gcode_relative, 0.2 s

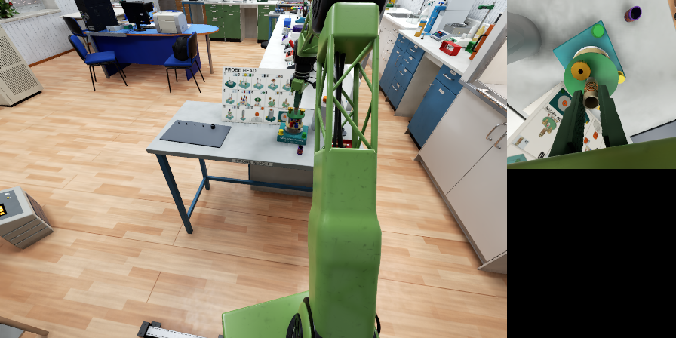R 918 -246 179, 0 0 -100, -76 65 0, 19. Base. Camera 21 176 679, 71 -16 -69, -22 -97 0

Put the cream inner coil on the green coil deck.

G91 G1 X0.2 Y-0.1 Z-5.7 A0.0 B0.0 C0.0 S15.5
